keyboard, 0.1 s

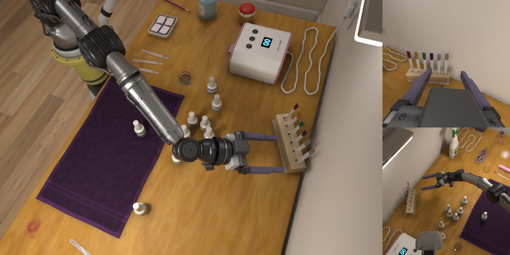R 169 643 234, 92 38 7, 8 1 -100, 74. Camera 775, -7 89 44, 100 7 0

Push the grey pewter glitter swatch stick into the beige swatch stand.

> a5 r5 z5
